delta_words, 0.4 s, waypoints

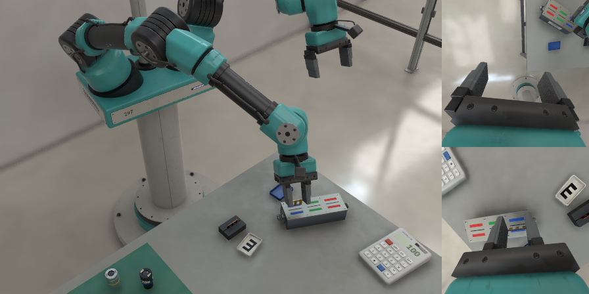R 172 855 767, 10 86 -49, -98 0 -19, 34. L 277 653 1054, 20 92 -33, -89 4 -45, 94. Camera 1704, -1 66 75, 100 2 0

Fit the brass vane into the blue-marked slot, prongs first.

R down 8 tipright 1 close 34 L right 0
